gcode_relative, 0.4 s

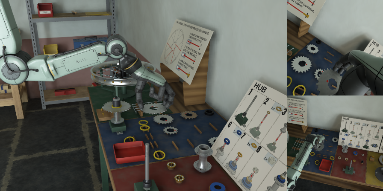R 594 -14 145, 2 1 -100, 100 -3 2, 75, tips 20 13 149, 31 105 151, 8 109 150, -14 51 68. Base. Camera 402 -979 586, 15 91 -38, 99 -16 -1

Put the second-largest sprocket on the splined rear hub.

G91 G1 X-32.9 Y24.6 Z16.2 A0.2 B-0.1 C22.1 S59.9
